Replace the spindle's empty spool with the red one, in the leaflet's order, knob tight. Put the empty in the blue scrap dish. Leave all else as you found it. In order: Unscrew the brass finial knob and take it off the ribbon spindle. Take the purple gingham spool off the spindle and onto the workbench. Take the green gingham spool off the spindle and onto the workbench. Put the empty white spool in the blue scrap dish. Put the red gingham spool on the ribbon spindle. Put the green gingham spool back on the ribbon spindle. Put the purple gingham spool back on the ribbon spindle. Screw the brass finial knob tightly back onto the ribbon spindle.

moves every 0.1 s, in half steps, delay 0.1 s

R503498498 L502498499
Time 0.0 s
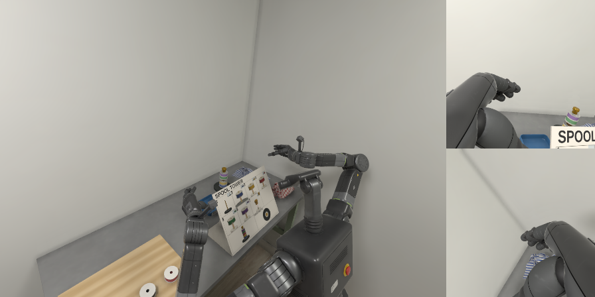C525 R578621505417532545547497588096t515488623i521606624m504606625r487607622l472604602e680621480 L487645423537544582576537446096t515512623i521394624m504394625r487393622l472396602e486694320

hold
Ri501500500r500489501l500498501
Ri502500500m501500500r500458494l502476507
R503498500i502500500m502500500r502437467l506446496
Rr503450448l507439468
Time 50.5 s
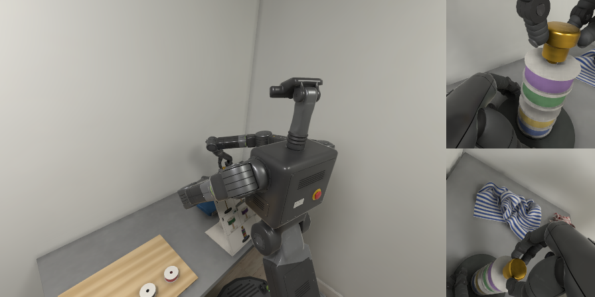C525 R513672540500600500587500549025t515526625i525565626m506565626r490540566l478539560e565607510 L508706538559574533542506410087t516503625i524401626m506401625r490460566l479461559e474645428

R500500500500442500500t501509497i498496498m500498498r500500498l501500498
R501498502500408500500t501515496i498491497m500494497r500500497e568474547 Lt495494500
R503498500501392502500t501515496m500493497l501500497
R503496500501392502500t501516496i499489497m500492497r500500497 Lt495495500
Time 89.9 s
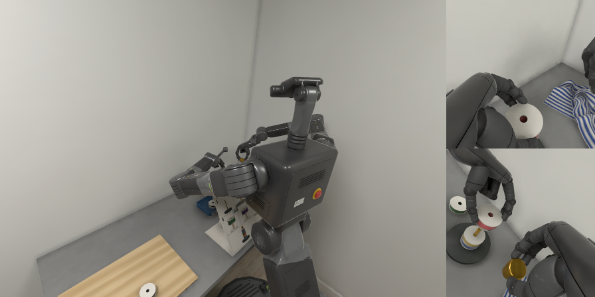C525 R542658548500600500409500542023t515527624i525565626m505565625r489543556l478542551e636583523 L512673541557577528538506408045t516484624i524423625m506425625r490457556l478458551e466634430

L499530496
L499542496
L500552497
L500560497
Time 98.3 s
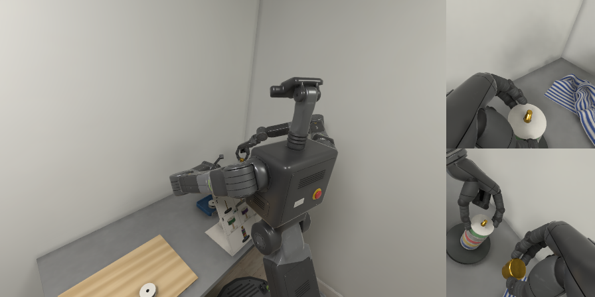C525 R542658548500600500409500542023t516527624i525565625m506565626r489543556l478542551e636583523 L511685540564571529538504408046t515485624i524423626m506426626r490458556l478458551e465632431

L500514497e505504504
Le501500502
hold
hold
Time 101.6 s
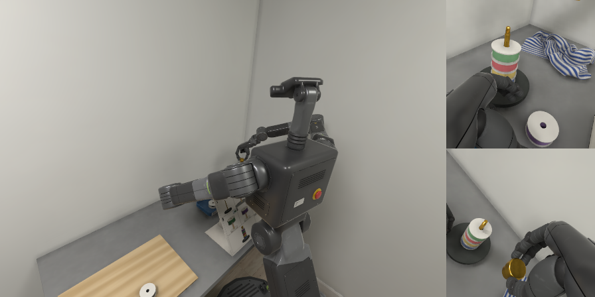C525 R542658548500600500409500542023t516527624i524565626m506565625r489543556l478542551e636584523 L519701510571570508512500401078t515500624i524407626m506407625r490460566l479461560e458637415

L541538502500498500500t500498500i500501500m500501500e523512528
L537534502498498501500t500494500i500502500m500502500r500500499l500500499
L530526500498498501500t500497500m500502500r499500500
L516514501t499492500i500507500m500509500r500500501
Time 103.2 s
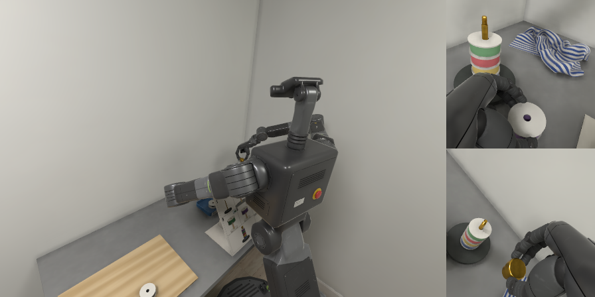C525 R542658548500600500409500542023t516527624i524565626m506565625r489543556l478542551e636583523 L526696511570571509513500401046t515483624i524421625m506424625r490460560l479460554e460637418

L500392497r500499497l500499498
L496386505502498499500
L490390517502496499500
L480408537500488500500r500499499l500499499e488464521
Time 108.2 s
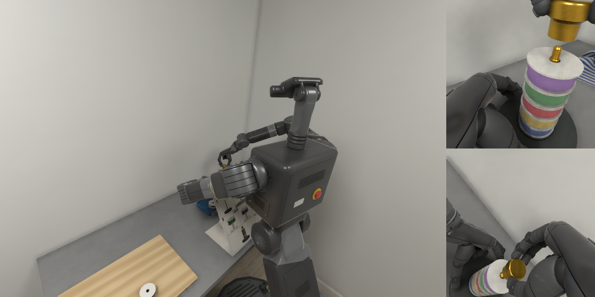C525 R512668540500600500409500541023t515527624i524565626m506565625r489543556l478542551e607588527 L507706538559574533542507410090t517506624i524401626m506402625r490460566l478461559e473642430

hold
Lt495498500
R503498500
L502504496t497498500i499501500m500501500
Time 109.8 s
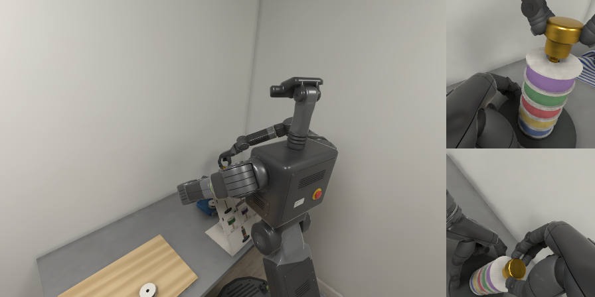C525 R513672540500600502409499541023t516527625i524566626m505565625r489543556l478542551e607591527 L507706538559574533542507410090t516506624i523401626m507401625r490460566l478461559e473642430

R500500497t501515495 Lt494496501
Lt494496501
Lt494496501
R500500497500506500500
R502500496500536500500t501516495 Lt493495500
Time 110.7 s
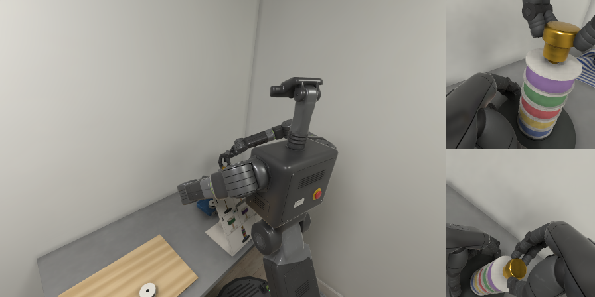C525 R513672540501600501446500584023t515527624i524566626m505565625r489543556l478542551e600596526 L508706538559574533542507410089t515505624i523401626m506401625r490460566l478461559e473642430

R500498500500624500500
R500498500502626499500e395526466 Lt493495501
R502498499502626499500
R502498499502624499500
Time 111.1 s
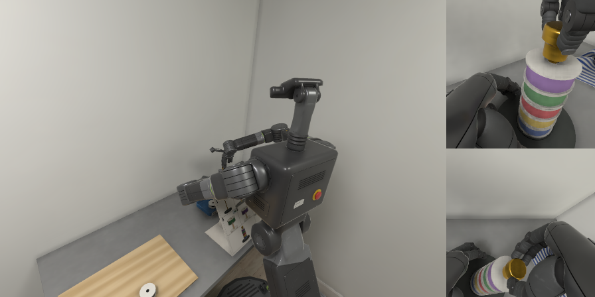C525 R513672540501600500515499599023t515527624i524565626m505565625r489543556l478542551e582602520 L508706538559574533542507410089t515505625i523401626m507401625r490460566l478461559e473642430

R502498499500624500500e404532445
R502498499500600500500t501508498i499495499m500497499
R502498496501556502500t501500500i500501500m500500501
Rt500499500m500501500 Lt492495500
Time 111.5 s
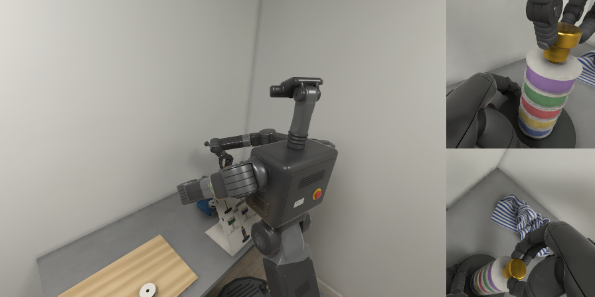C525 R513672541501600500577499564024t514526624i524565626m505565625r489543556l478542551e568607512 L507706538559574533542507410089t516505625i523401626m507401625r490460566l478461559e473642430

R503498498500500503500t501498500i500501500m500501500
R502498499498474501500t500498500i500502500m500502499 Lt492495499
R500498500500430500500t500497500i500502500m500503500
R500498500500396500500t500495500i499508499m500506500r500498503l500499503e578468547
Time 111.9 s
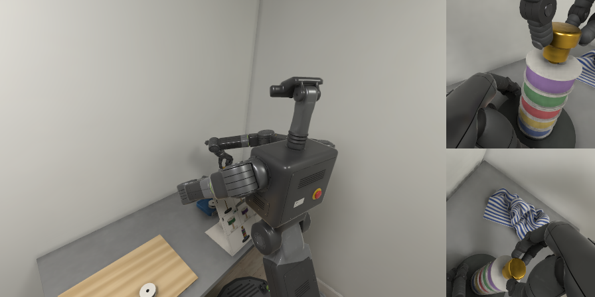C525 R512672540500600500565500576030t515524624i524569626m505568625r489543556l478542551e572606515 L508706538559574533542507410089t515505624i523401626m507401625r490460566l478461559e473642430

R503498500500382500500t500497500i499506499m501506500r500499503
R503498500500380500500m501504500r500498507l501498506
R502498499500380500500i500500501l501499503e599472536
R502498499498380501500t500499500i500499500r500500504
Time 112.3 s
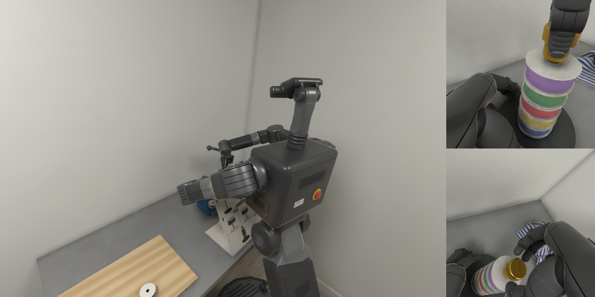C525 R513672540501600500502500600038t514521624i523575625m506574625r490541562l478540555e590600523 L508706538559574533542507410089t515505624i523401626m507401625r490460566l478461559e473642430

R502498499498380501500r500500502l500500502e591474522
R502498499500386503500r500500502 Lt492494501
R500496500500396503500e559474508
R500496500498410501500m500499500r500499501l501500502e531466502
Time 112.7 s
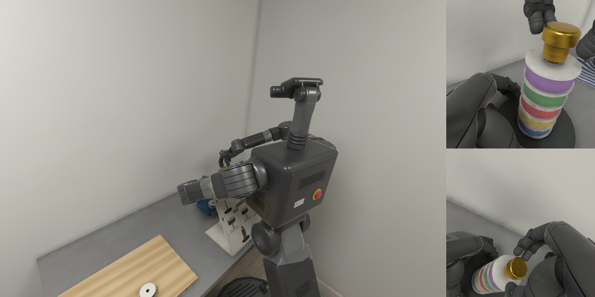C525 R513673540501600500431501572038t514520624i523573625m506574625r490541565l478539558e605595527 L508706538559574533542507410089t515505624i523401626m507401625r490460566l478461559e473642430

R498494504500436503500t501506500i500494500m500494500
R498496504500466503500t501511500i500489500m500488500
Ri500489500m500489500
R500496500500500500500t500505501i500501500m500499500 Lt493494500
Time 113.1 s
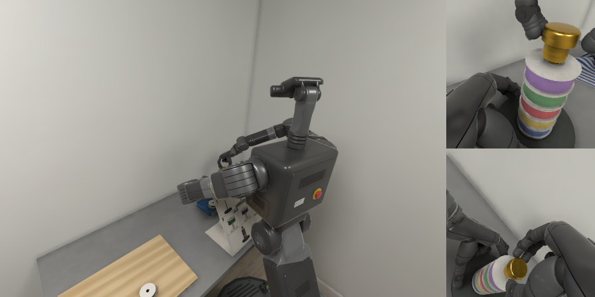C525 R513672540500600500409500541025t515526624i524566626m506566626r490540566l479539559e607592527 L508706538559574533542507410089t515505624i523401626m507401625r490460566l478461559e473642430

R500500497500528500500t500503499i499499499m500499498e499516498
R500500497500560500500t501510497i499496498m500495497r500500497l500500498
R499500498500588500500t501514495i499492498m499491496
R500498500502604499500t502513496r500500497l501500497e444522492
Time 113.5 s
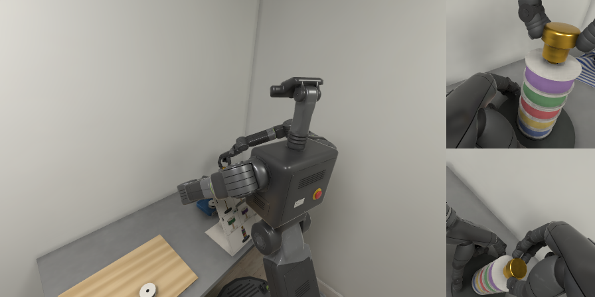C525 R513672540500600499421501562025t515528624i524567625m507568625r490540564l479539558e605595527 L508706538559574533542507410089t515505624i523401626m507401625r490460566l478461559e473642430

R500498500502618499500t502515496i499490498m499490497r500500497
R500498500503624500500l501501498e407520480
R499498498500624500500r500500497l500500498
R500498497500622500500i498492498m500493498l500500498e399524466
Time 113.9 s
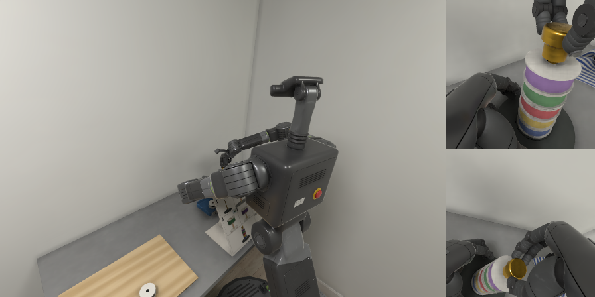C525 R513672540499600500496500600023t515527624i524565625m505565625r490540561l479540555e589600523 L508706538559574533542507410089t515505624i523401626m507401625r490460566l478461559e473642430

R500498497499624498500r500501497l500500498
R502498499500624497500
R500498497499614498500r500501498l500501498 Lt493494501
R502498496500574500500
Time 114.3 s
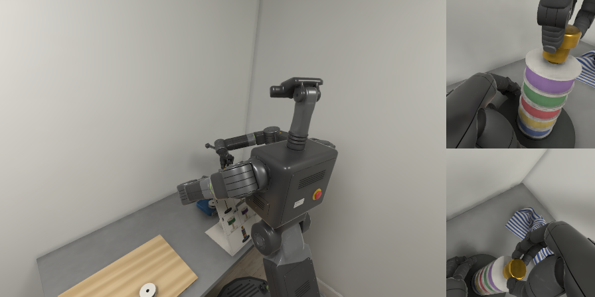C525 R513672540500600500563500578023t515527624i523566625m505565625r490541558l478540553e571606514 L508706538559574533542507410089t515505624i523401626m507401625r490460566l478461559e473642430

hold
Rr500501499l500501499
hold
hold
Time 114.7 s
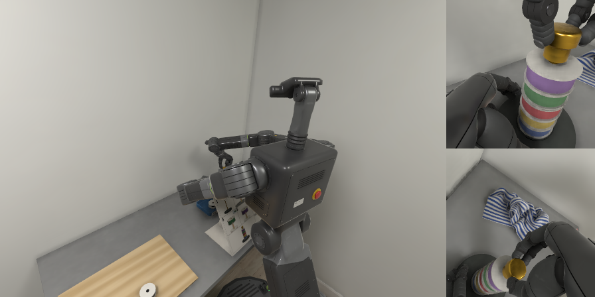C525 R513672540500600500579500561023t515527624i523566625m505565625r490542557l478542551e568607512 L507706538559574533542507410089t515505625i523401626m507401625r490460566l478461559e473642430

Rt500507498i500496499m500497499
R502498499500496500500t499500500i500501500m500501500r500499501l500499500 Lt492494500
R500498500500468500500t500499500e518486514
R500498500500426500500t500498500i499501500m500502500
R501498502500394500500t500498500i500502500m500502500e578466547
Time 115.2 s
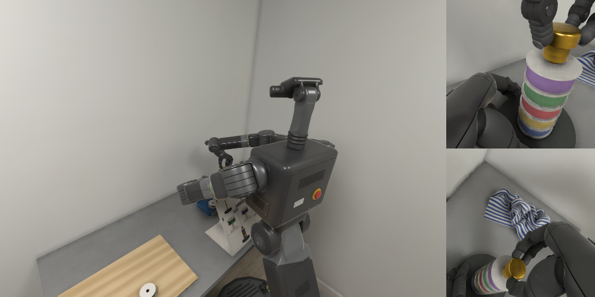C525 R512672540500600500570500571027t515526624i524568626m505567625r490541557l478541551e572605515 L507706538559574533542507410088t515505625i523401626m507401625r490460566l478461559e473642430

R503500500500380500500t500497500i500503500m500503500 Lt492494499
R502500499500380500500t500495500i500506500m500506500r500500503l501499503 Lt492494499
R503498498500380500500t500496500i500504500m501505500r500499504e598472534
R502496499500378500500l501499506
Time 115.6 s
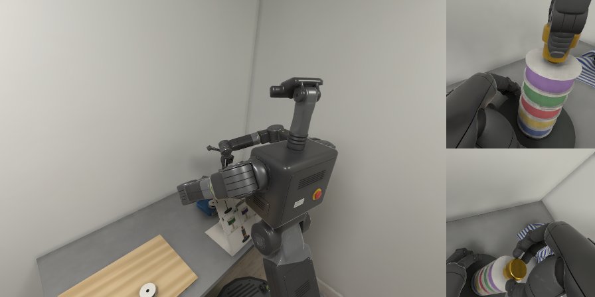C525 R513673540501600500490500599037t515521624i524573626m506573626r490540560l478540554e590599523 L508706538559574533542507410089t515505624i523401626m507401625r490460566l478461559e473642430

R502496499498378501500r500500505e593474520
R500498500498388501500l500500504 Lt493495501
R500496500500400503500r500501503e552474509
R500498500500412503500t500502500i500497500m500498500r500500502l500500502
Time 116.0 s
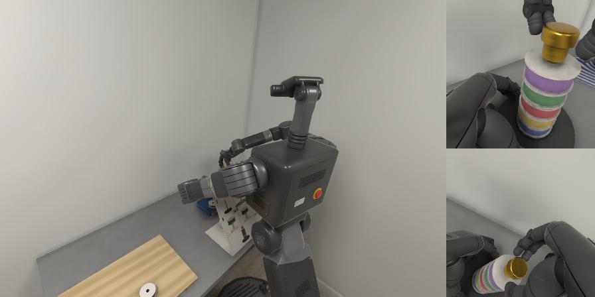C525 R513673540501600500424501565038t515520624i524573626m506574626r490540565l478539559e605595527 L508706538559574533542507409089t515505624i523401626m507401625r490460566l478461559e473641430

R500496503500438503500t500507500i500492500m500492500e513472500
R498494504500468503500t500512500i500488500m500488500 Lt493494500
Rt500511500i500494500m500492500
R500498500500502500500t500500499i500498499m500499499
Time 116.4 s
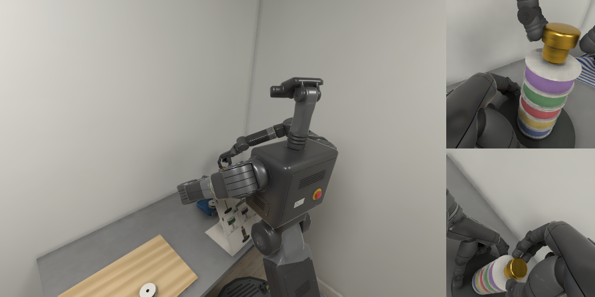C525 R513672540500600500409500541025t515526625i524566626m506567627r490540566l478539560e606591527 L508706538559574533542507410089t515505624i523401626m507401625r490460566l478461559e473642430

R502500499500530500500t501507497i499497498m500497497r500501498l501500498e500520500 Le506506501
R502500499500564500500t501513495i499493497m500494496r500500497
R502498499500592500500t501514496i499492498m499493497l501500497
R500498500500606500500t501514497i499490498m499491497r500500497e444522492
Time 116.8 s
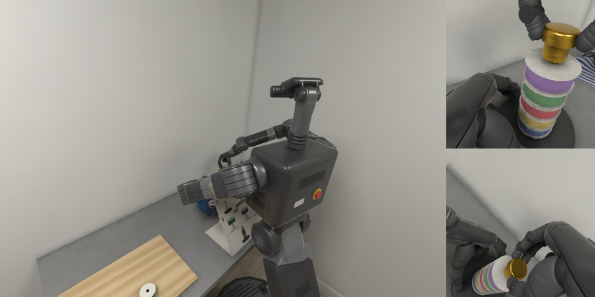C525 R513673540500600499423501563024t515528623i524566625m507567625r490540564l479539558e604595527 L508706538559574533542507410089t515505624i523401626m507401625r490460566l478461559e473642430

R500498500502614499500r500500497l500500497 Lt493494501
R500498500502614499500r500500497e410518480
R502498499502616499500t501512497i498493498m500494498r500500497l500500498
R502498499502616499500t502515496i498493498r500500497l500501498e405526466
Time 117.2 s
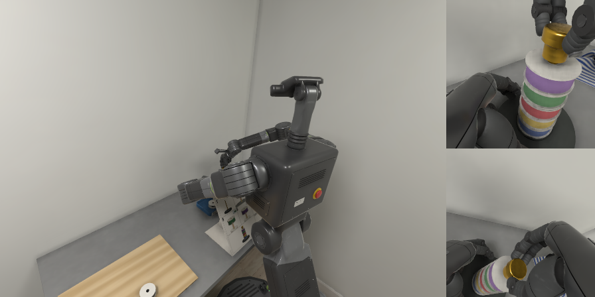C525 R513672540500600500496500600023t515527624i525565625m506566625r491540560l479539555e589599523 L508706538559574533542507410089t515505625i523401626m507401625r490460566l478461559e473642430

R502498499500614500500m500494498l500501498
R502498499500614500500t502510498i499495499m500496499r500501498l500501498e409530456
R503498498500614500500t502511497i499494498l500501498
R503498498500612497500 Lt493494500
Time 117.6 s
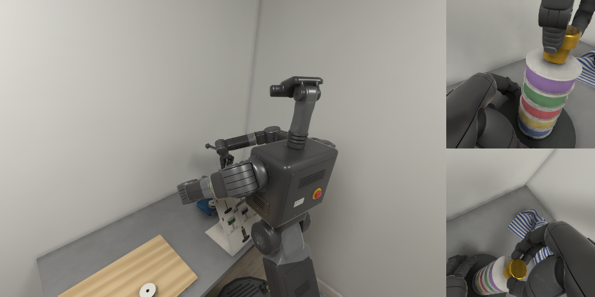C525 R512672541499600500566501575024t515527624i524565626m506566625r491541557l478541552e572605515 L507706538559574533542507410089t515505625i523401626m507401625r490460566l478461559e473642430

R502498496499594498500t501507498i499496499m500497499
R503498498500554500500t500501500i500499500m500499500l500499501
R503498498500502500500t499499500i499500500m500501500
R503498500500448500500t499498500i500501500m500501500 Lt492494500
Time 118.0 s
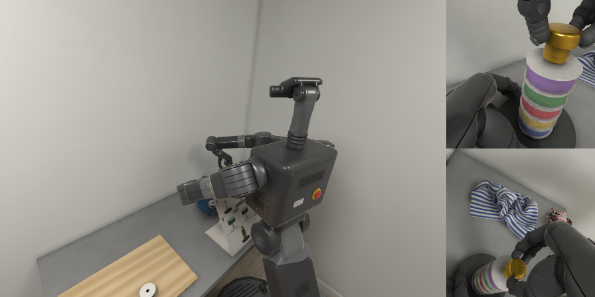C525 R513672540500600500591500541025t516526624i525566626m506567625r491541557l478541552e563608508 L507706538559574533542507410089t516505624i523401626m507401625r490460566l478461559e473642430

R503498500500410500500t499498500i500502500m500502500
R501498502501390502500t500497500i500502500m500503500e582470556
R503498500501386502500t500495500i499507499m500505499r500499502l501500502
R502500499500386500500i499505500m500505500r500499504l501499504 Lt492495500
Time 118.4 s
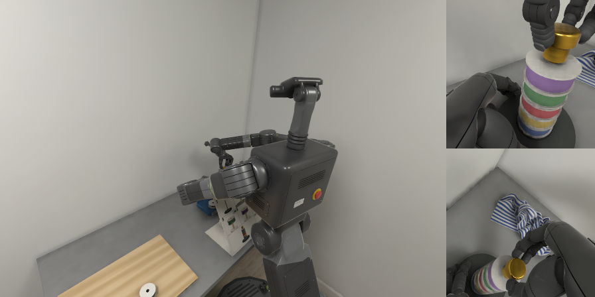C525 R512672540500600500554500584031t515524624i524569626m506569625r491541557l478540553e577604518 L508706538559574533542507410088t515505624i523401626m507401625r490460566l478461559e473642430

R502500499500386500500l500499503e592476539
R502498499500386500500r499501505
R502496499500388500500l500500502e592474526
R502496499498388501500r500501503l501499502
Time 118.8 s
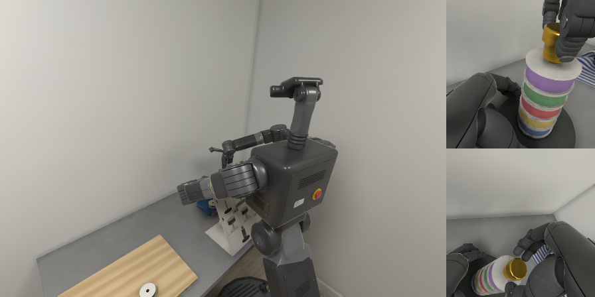C525 R513673540501600500481500598038t515520624i524574626m506574625r490540563l478539556e595599525 L508706538559574533542507410089t515505624i523401626m507401625r490460566l478461559e473642430

R500496500498390501500r500500502l501500502e581478514 Lt492495500
R500500500498398501500l500500502e562478509
R500498500500408503500i500498499m500499500r500500501e532468506
R500496503500432503500t500505500i500492499m500494500l500500501
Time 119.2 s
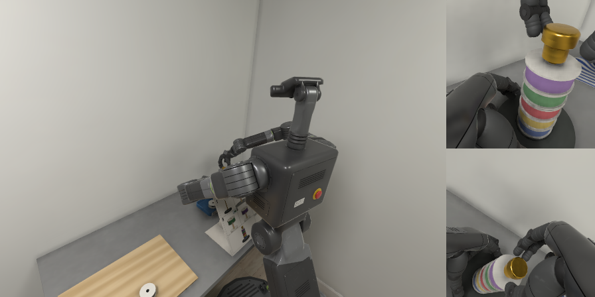C525 R513673540501600500421501562039t515520624i524574626m506574625r490541565l479539559e606595527 L508706538559574533542507409089t515505624i523401626m507401625r490460566l478461559e473642430

R500494503500462503500t500511500i500487500m500488500
R498496501t500511500m500489500
R500498500500500500500t500504501i500500499m500499500 Lt493494500
R502500499500524500500t501503499i499499498m500499498
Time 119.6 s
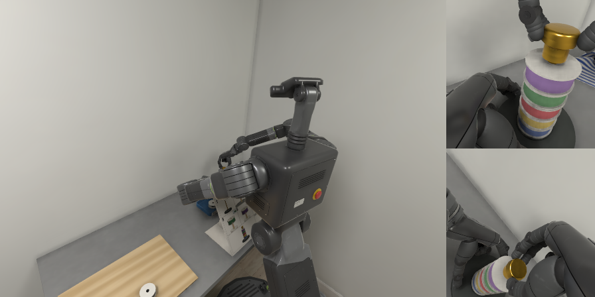C525 R513672540500600500409500541025t515526625i524566626m506566627r490541566l479539559e607593527 L508706538559574533542507410089t515505624i523401626m507401625r490460566l478461559e473642430

R503502498500558500500t501510497i499496498m500496497r500500497l501501498
R500500497500586500500t502514495i499492498m500492496 Lt493493501
R500498500500604500500i499491498r500500497l501500497
R500498500500612500500t501514496i498489498m500489497r500500497l500500498 Lt493492501
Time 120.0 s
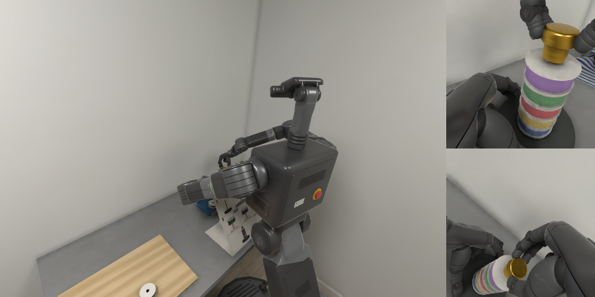C525 R513673540500600499432501573024t515528624i524567625m506567625r490541563l479540557e603597526 L508706538559574533542507410088t515505624i523401626m507401625r490460566l478461559e473642430

R500498500502616499500m500490497l500500498e414520482
R500498500502616499500r500500497l500500498
R500498497502616499500i499491497r500500497l500501498 Lt493493500
R502498499502614499500t502516495l500501498e406530461
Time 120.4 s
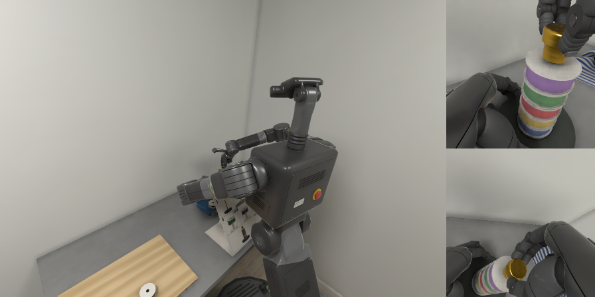C525 R513672541499600500502500600023t515527624i524565626m506566625r490541560l479540555e586602522 L508706538559574533542507409088t515504625i523401626m507401625r490460566l478461559e473642430

R502498499499614498500r500501497l500501498
R502498499499614498500
R502498496500612500500e414524445
R502498496502600499500i498493498m499492497r499501499l500501499
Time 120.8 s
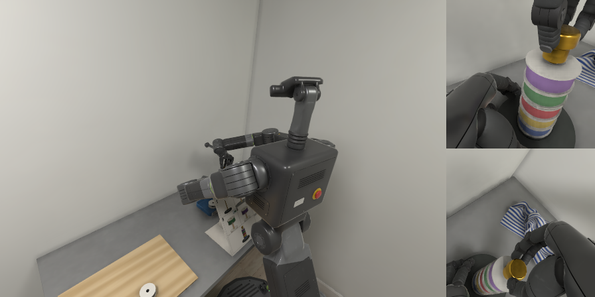C525 R513673541500600500577500564023t515527624i525565625m506565625r490541557l478541552e569607513 L508706538559574533542507409088t515505624i523401626m507401625r490460566l478461559e473642430

R502498496500564500500 Lt493492501
hold
R503498498500504500500
hold
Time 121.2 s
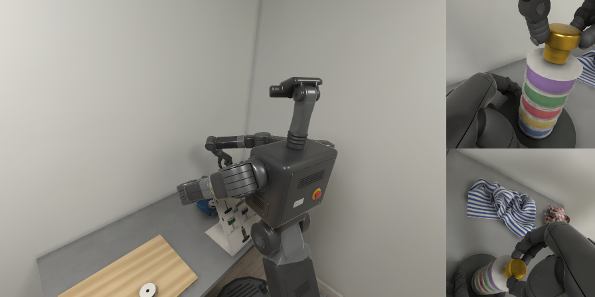C525 R513673540500600500592500539023t516527624i524565625m506565625r490542556l478542552e562609508 L507706538559574533542507409088t515504625i523401626m507401625r490460566l478461559e473642430

hold
hold
hold
hold
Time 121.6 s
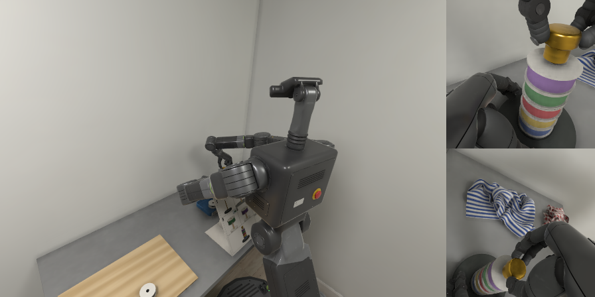C525 R513672540500600500592500539023t516527624i524566625m506565625r490542556l478542552e562609507 L507706538559574533542507409088t515504625i523401626m507401625r490460566l478461559e473642430

Lt492494500
hold
Rt499515496i498491498m500493498r500501499l500500499
Rt499507498i499496499m500497499 Lt492495500
R502500499500494500500t500499500i500500499m500501500r500499500l500500501
R500500500500470500500i500501500r500499501l500500501
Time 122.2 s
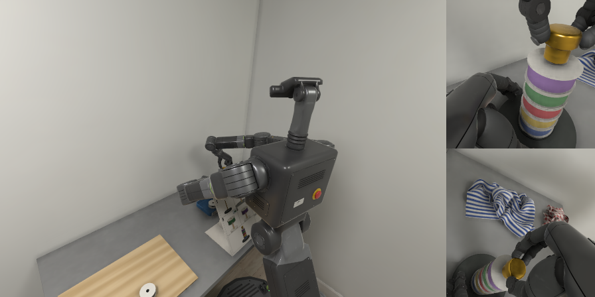C525 R513672540501600500591499541025t517526624i524567625m505566625r490542556l478542551e562609508 L507706538559574533542507409088t515504625i523401626m507401625r490460566l478461559e473642430

R500500500498432501500t500498500i500501500m500501500 Lt492496500
R500498500498402501500t500498500i500501500m500502500e578478554 Lt492496499
R501498502498388501500t500496500i500502500m500503500
R502498499500386500500t499496501i500505500m500506500r500499504l500500501e587468550 Lt492497499
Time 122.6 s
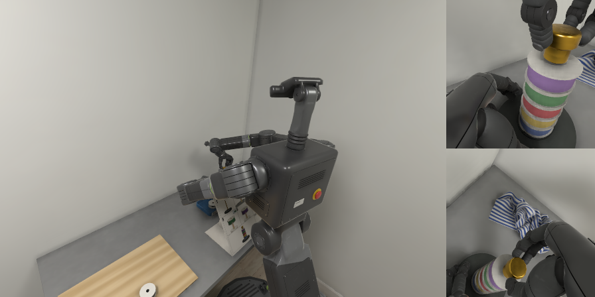C525 R513673540500600500549500587031t516524624i524570625m505569625r490542557l477542552e574605516 L508706538559574533542507410088t515504624i523401626m507401625r490460566l478461559e473642430

R502498499500386500500t499496501m501506500l501498503
R502498499501388502500m501503500l501499503e590468537 Lt493496500
R502498499498388501500i499501500r500499505l501498505 Lt493495500
R502498499498386501500
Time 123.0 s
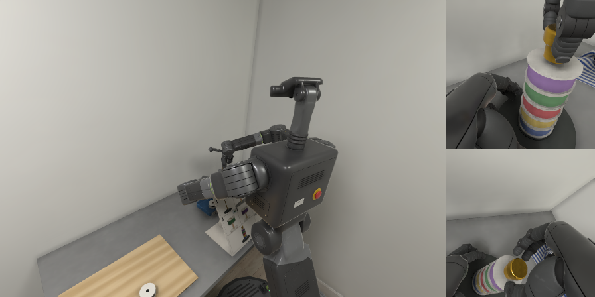C525 R513673540501600500475501597038t516520625i524574626m506574625r490540563l478540557e591600524 L507706538559574533542507410088t515504624i523401626m507401625r490460566l478461559e473641430

R503498500498388501500r500500504l501499504e584478519 Lt493494501
R503496500501394502500r500500502
R502498499500402503500e553472508 Lt493493501
R500496500498412501500t499503500i500497500m500498500r500500501
